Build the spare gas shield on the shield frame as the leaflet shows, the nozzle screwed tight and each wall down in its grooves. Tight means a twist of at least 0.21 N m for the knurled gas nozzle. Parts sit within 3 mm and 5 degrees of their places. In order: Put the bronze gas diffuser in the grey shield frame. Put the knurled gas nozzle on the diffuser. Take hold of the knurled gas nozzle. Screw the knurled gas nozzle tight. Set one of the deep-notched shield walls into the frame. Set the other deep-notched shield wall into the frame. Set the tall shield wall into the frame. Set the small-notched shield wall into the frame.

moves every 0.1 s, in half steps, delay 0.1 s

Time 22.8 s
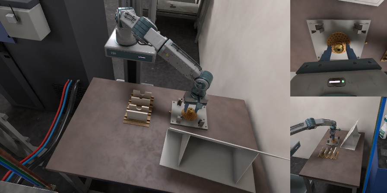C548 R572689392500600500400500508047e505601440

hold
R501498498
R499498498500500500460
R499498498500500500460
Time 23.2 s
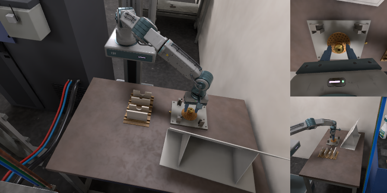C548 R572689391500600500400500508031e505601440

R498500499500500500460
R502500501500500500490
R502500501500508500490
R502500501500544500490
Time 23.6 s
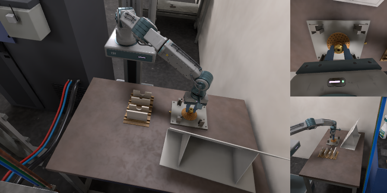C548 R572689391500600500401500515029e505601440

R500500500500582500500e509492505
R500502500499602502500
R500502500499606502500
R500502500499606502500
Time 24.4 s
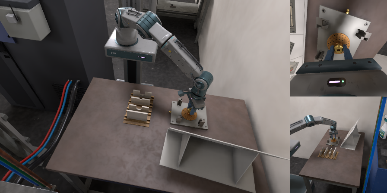C548 R572689391500600500502500600029e511595444

R500502500501606502500
R499502502501606502500
R499502502499606502500
R499502502499606502500
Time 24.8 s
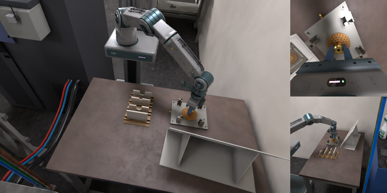C548 R572689391500600500580500561029e515593447

R499502502501606502500
R499502502499604502500
R499502502499604502500
R501502502499606502500e517498511
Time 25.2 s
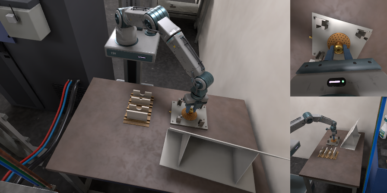C548 R572689391500600500599500486029e520591450

R501502502499606502500
R501502502499606502500
R501502502501606502500
R502502501501606502500
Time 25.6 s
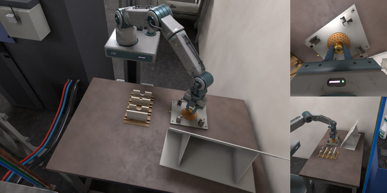C548 R572689391501600500567499426029e523590453

R502502501501604502500
R502502501501606502500
R502502501501606502500
R502504501501606502500
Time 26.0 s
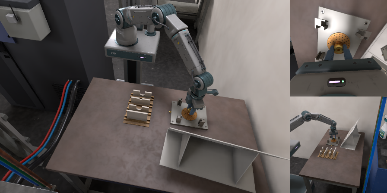C548 R572689391501600500494500400029e528590456

R502502501501598502500
R502502501501560502500
R502502501499522502500
R502502501500504500500
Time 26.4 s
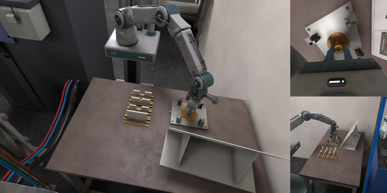C548 R572689391500600500449500414029e532590458

hold
R500502500500498500510
hold
hold
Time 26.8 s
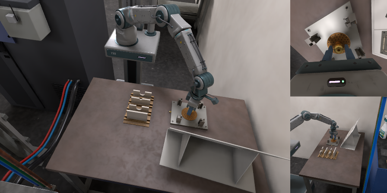C548 R572689391500600500449500414039e532590458

hold
R500500500500492500500
R500500500500458500500
R498500499500420500500
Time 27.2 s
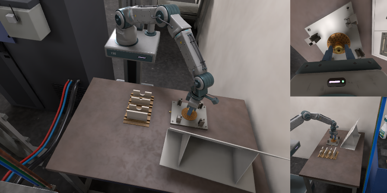C548 R572689391500600500461500408039e531590458

R498500499501400498500
R500500500502396499500
R500498500500396500500e473500479
R500500500501396498500
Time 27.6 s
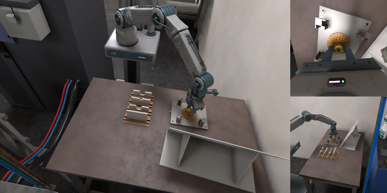C548 R572689391499600500536500407039e526590454

R500500500501398498500
R500500500500398500500
R501500502500396500500
R499500502502396499500
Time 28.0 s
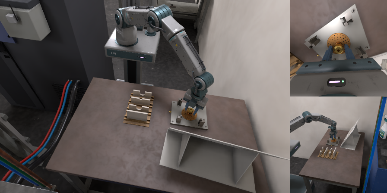C548 R572689391500600500595500467039e521591451

R500500500502398499500
R501498498500398500500
R500498500500396500500
R498500501501396498500
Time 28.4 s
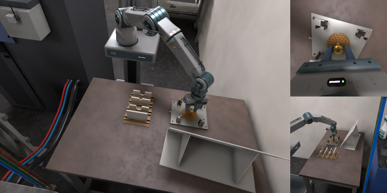C548 R572689391499600500594501534039e517592448

R498500499501398498500
R500500500500398500500
R502500501500398500500
R500500500501396498500
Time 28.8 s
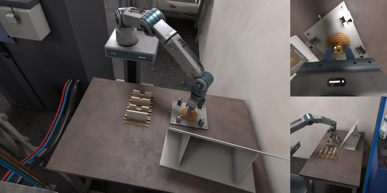C548 R572689391500600500535500594039e514594445

R498498499501396498500
R498500501500398500500e479514486
R499500502500398500500
R500500500501396498500
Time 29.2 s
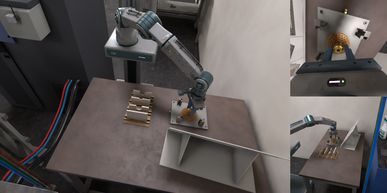C548 R572689391500600500469500595039e509597443

R500500500500396500500
R500500500500398500500
R501500498501398498500
R498500499501402498500
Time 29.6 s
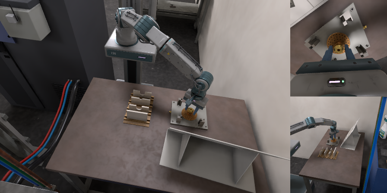C548 R572689391500600500411500546039e506600441

R500500500500426500500
R500498500500454500500
R500498500500480500500
R498500501500494500500
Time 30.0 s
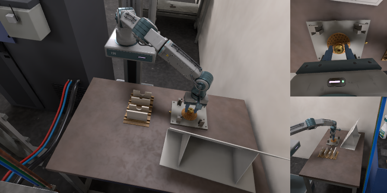C548 R572689391500600500400500509039e505601440

hold
R500500500500500500461
hold
hold
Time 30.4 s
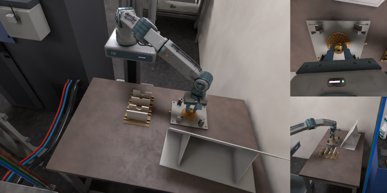C548 R572689391500600500400500508029e505601440

hold
R500500500500508500500
R500500500500544500500e502498501
R500500500500584500500
